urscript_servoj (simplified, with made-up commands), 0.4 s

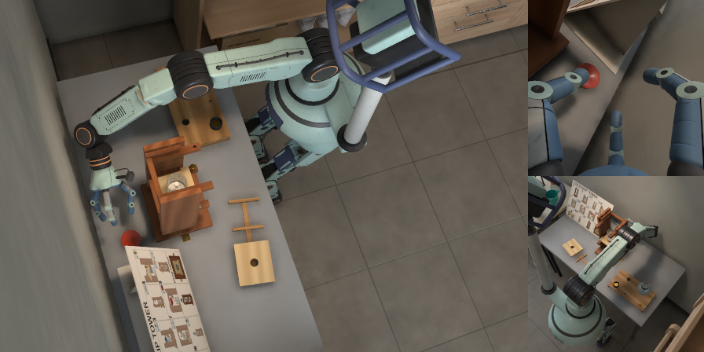R joints 0 68 58 66 70 -57, 625 210 124, -1 85 -52, 95 17 27, 76, tips 0 -46 147, 40 23 147, -40 24 147. Torso joints 280. Base. Camera 615 720 1945, -23 -26 -94, -94 32 14
servoj([0.0055, 1.1802, 1.0076, 1.1433, 1.2148, -1.0035])
rq_move(118)
set_thumb([0.000, -0.046, 0.147])
set_index([0.040, 0.023, 0.147])
set_middle([-0.040, 0.024, 0.147])
set_torso([0.280])
set_base([0.000, 0.000, 0.0000])

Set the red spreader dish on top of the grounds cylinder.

servoj([0.0620, 1.4432, 0.7139, 1.2153, 1.4487, -1.1991])
